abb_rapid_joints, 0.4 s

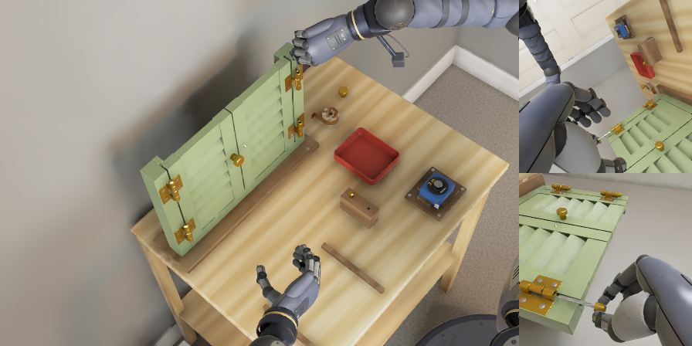R joints 102 48 -79 93 77 -49 -44, 682 -189 387, 80 -19 -57, 24 97 0, 0, tips 15 36 124, 16 58 125, 7 45 63, -10 43 56, -22 42 51. L joints 73 79 -63 109 145 -55 -149, 505 228 309, 77 -58 -29, 64 74 22, 55, tips 15 -11 124, 21 -82 125, 4 -82 125, -13 -83 121, -28 -84 109. Torso joints 637. Base. Camera 202 681 1481, 31 -44 -84, -87 -49 -7
T_ROB_R: MoveAbsJ [101.6,48.2,-79.1,93.5,77.4,-49.4,-43.7], vmax, fine, tool0;
T_ROB_R: g_MoveTo 0.0;
T_ROB_R: Set_thumb [15.2,36.4,124.1];
T_ROB_R: Set_index [15.9,57.6,125.0];
T_ROB_R: Set_middle [6.7,45.1,63.1];
T_ROB_R: Set_ring [-10.3,42.8,55.9];
T_ROB_R: Set_little [-21.9,41.6,51.4];
T_ROB_L: MoveAbsJ [73.4,79.0,-63.2,109.4,145.3,-55.4,-149.3], vmax, fine, tool0;
T_ROB_L: g_MoveTo 55.3;
T_ROB_L: Set_thumb [14.9,-11.3,124.1];
T_ROB_L: Set_index [21.4,-81.6,124.9];
T_ROB_L: Set_middle [3.8,-81.7,125.3];
T_ROB_L: Set_ring [-12.9,-82.9,121.3];
T_ROB_L: Set_little [-27.9,-84.3,109.0];
Set_torso [637.2];
Set_base [0.0,0.0,0.0];

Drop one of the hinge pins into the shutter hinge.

T_ROB_R: MoveAbsJ [100.9,48.1,-79.0,93.1,77.8,-48.9,-43.6], vmax, fine, tool0;
T_ROB_R: g_MoveTo 0.5;
T_ROB_R: Set_thumb [16.8,49.6,119.1];
T_ROB_R: Set_index [17.8,45.0,120.2];
T_ROB_R: Set_middle [6.6,45.1,63.1];
T_ROB_R: Set_ring [-10.5,43.1,55.7];
T_ROB_R: Set_little [-21.5,41.5,51.3];
T_ROB_L: g_MoveTo 55.5;
T_ROB_L: Set_thumb [15.1,-10.7,124.1];
T_ROB_L: Set_index [21.4,-81.4,124.9];
T_ROB_L: Set_middle [4.5,-82.1,125.2];
T_ROB_L: Set_ring [-12.9,-82.7,121.3];
T_ROB_L: Set_little [-27.8,-84.8,109.0];
